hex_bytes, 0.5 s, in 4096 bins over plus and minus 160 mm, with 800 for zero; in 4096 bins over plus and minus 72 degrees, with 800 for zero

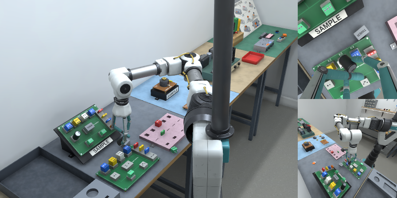R -145 994 1291, -7 100 1, 99 7 -12, 37, tips 0 34 175, 19 7 203, -19 8 203. Base. Camera 1118, -1 52 86, 100 2 0

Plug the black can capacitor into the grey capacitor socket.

42978C8087697F547CDFB800800800800800800800800800800800800
